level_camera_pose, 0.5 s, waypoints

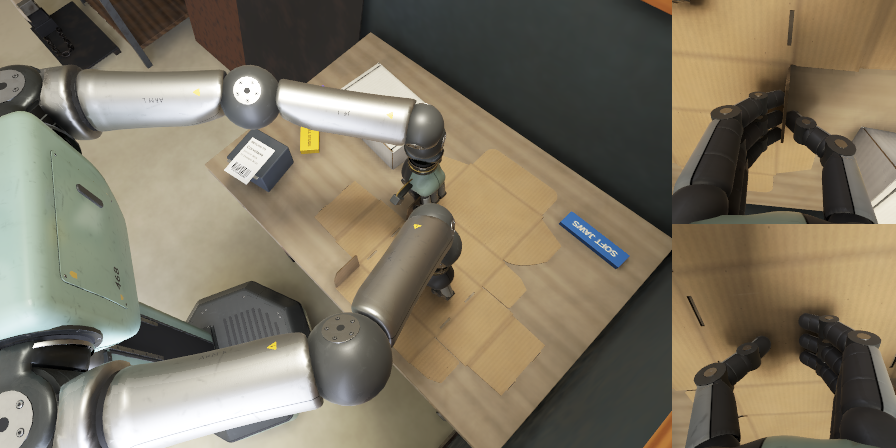R 102 948 262, 0 100 0, -68 0 73, 30, tips 0 -23 144, 23 24 145, 0 24 146, -23 24 146. L 97 906 451, 4 100 -4, -68 5 73, 0, tips 0 9 145, 23 -7 146, 0 -7 147, -23 -7 147. Base. Camera 967, -10 91 40, 99 11 0
R525737316500600500432500573030t500500500i500500500m500500500r500500500 L524727363504600496432505573000t500500500i500500500m500500500r500500500 B500500500

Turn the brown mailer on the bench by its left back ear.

R522728313498600502434498575037t500496501i500502501m500502501r500502501 L524727363503600496433505574000t500490496i500504499m500506498r500506498 B500501500
